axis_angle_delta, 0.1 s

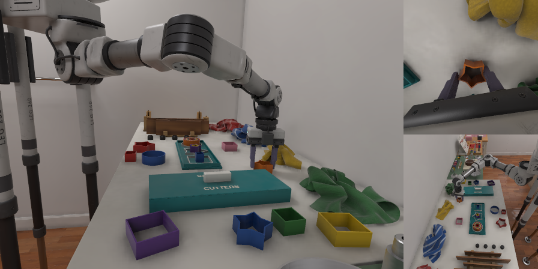R 754 186 24, 0 0 -100, 98 17 0, 54. Base. Camera 716 -566 272, -22 95 -21, 97 23 4

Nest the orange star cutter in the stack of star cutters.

position: 0.0 0.0 0.2; gripper: 5.1
